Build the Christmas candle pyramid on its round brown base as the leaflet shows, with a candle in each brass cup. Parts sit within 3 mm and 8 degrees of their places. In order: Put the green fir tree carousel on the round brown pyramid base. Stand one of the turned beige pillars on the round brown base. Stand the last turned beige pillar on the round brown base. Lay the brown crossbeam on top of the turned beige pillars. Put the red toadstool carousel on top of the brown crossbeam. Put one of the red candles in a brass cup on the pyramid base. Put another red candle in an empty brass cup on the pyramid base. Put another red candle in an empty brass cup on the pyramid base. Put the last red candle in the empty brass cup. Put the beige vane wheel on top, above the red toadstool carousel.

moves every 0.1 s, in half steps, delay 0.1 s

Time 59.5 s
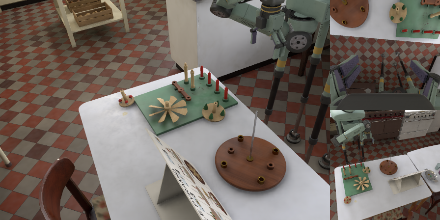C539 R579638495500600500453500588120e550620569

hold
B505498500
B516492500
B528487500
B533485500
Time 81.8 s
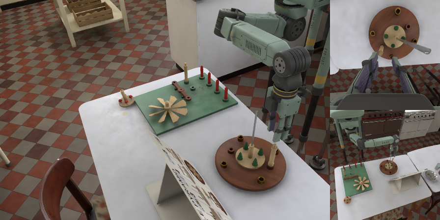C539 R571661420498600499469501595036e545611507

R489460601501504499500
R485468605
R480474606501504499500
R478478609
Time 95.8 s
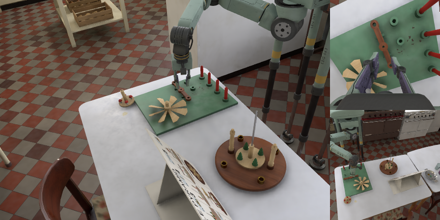C539 R500687523499599513600501496032e542615594

R490494504499538501500
R490496504500536500500
R492496506499538501500
R490496507499538501500
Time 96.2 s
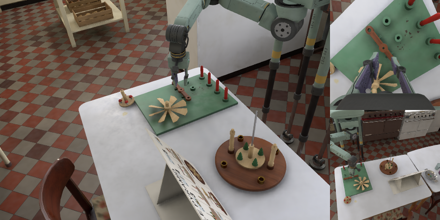C539 R498686523502599512596502472032e542614594

R490496507499538501500
R490496504499538501500
R490496504500536503500e499508501
R490496504500538503500e496522507
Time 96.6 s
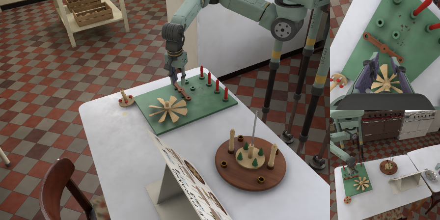C539 R496685525504599510584503446032e542613594

R490496507499538501500e497516506
R490496507499538501500e500502503
R490496507500538503500
R489496506500536503500
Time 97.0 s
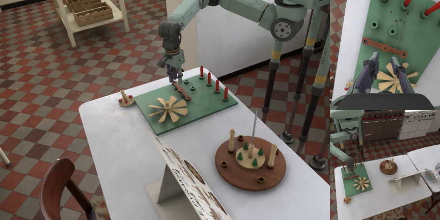C539 R494684526505600509565503424032e542615595

R489498506500538500500
R490498504500538500500
R489498506500538503500
R490498507500536503500
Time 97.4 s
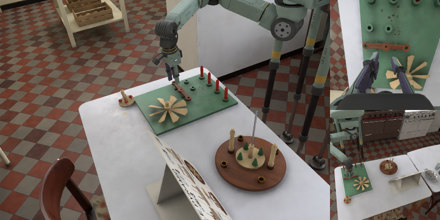C539 R492684527506600507541504409032e542614595

R490498507500538503500
R489498506501538501500
R489498506501538501500
R489500506500538503500
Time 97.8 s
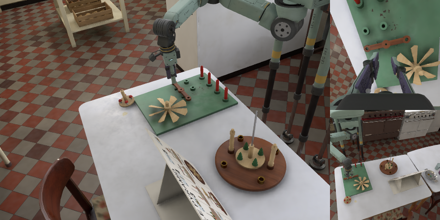C539 R489683529507600506514505401032e542613594

R490502507500536503500
R490502507501536501500e499506501
R492502506501538501500e494524506
R492504506501538501500e494524506
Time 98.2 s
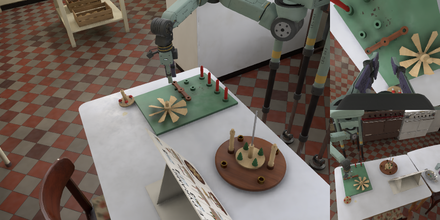C539 R487683530507600505486505401032e542614595

R492508506501538501500e499508501
R493508504501538501500
R493510504501538501500
R494510503501538501500
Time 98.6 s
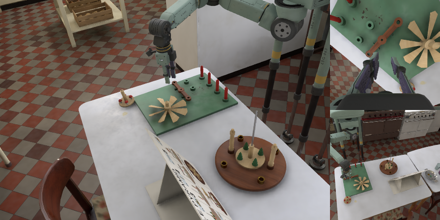C539 R486685531507600504459506409032e542615595

R496510501501534501500
R499508501501528501500
R500506500501522501500
R500504500500512500500
